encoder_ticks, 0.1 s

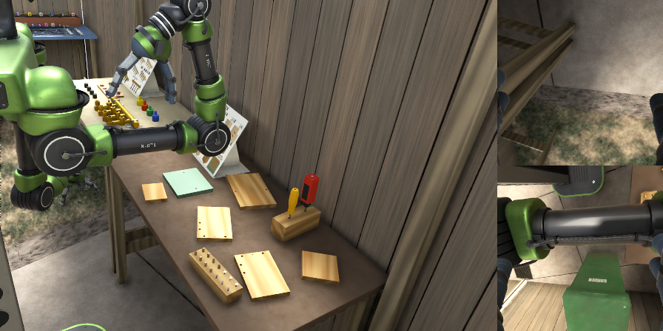R joints 0 78 119 0 111 0, 276 -221 1452, -21 0 -98, 98 0 -21, 126, tips 0 -74 146, 12 72 147, -12 72 147. L joints 49 -13 107 -27 -107 -44, 255 487 743, 20 21 -96, -97 -7 -22, 126, tips 0 75 145, 12 -74 147, -12 -74 147. Torso joints 618. Base. Camera -60 -1081 1781, 54 69 -48, 82 -57 11
2052,2935,3407,2047,3308,2045,126,0,-74,146,12,72,147,-12,72,147,2600,1905,3262,1743,833,1543,126,0,75,145,12,-74,147,-12,-74,147,618,0,0,2048

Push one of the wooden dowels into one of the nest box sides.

2065,2895,3371,1951,3311,1979,108,0,-63,146,12,62,147,-12,62,147,2599,1906,3262,1742,832,1543,126,0,75,145,12,-74,147,-12,-74,147,618,0,0,2048
